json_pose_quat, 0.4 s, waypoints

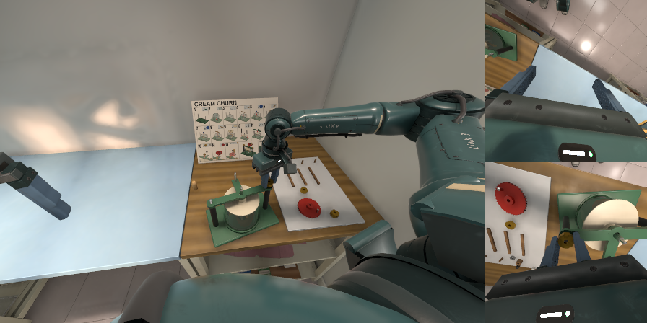R 394 -261 1014, 0 0 -100, -12 99 0, 27. L 338 214 1201, 0 0 -100, 0 100 0, 110. Base. Camera 105 -35 1411, 69 -31 -66, -42 -91 0
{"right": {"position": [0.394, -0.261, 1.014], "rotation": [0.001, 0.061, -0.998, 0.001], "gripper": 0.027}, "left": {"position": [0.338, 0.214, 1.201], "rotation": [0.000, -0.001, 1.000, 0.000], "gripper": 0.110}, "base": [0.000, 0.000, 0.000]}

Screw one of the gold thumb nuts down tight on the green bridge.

{"right": {"position": [0.395, -0.261, 1.013], "rotation": [0.001, -0.383, -0.924, 0.000], "gripper": 0.000}}
